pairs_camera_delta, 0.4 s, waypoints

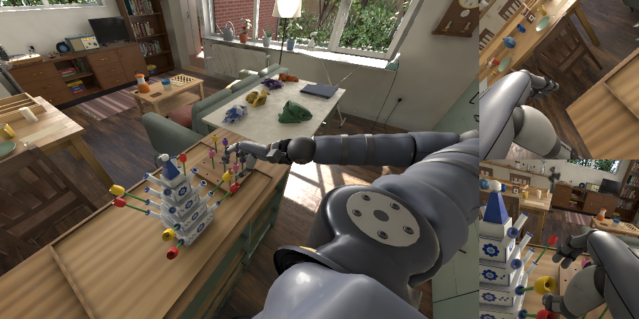R -23 27 580, -57 65 50, -60 -74 29, 45, tips 15 17 124, 24 77 125, 6 77 125, -10 41 63, -21 39 57. L -553 152 200, 0 73 68, 72 48 -51, 96, tips 15 12 123, 21 -106 124, 4 -106 125, -13 -107 122, -28 -104 102. Base. Head -46 43. Camera 702, 0 -73 -68

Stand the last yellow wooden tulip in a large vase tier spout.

R: position x=-8 y=-104 z=+110 rotation rx=-0.2 ry=+10.4 rz=-2.9 grip=+1 thumb thumb_x=+0 thumb_y=+0 thumb_z=+0 index index_x=+0 index_y=-1 index_z=+0 middle middle_x=+0 middle_y=+0 middle_z=+0 ring ring_x=+0 ring_y=+0 ring_z=+3 little little_x=+0 little_y=+0 little_z=+2 | L: position x=+0 y=+0 z=+0 | base forward=+0 left=+0 turn_left=+0.0 | head pan=+0.1 tilt=+0.0
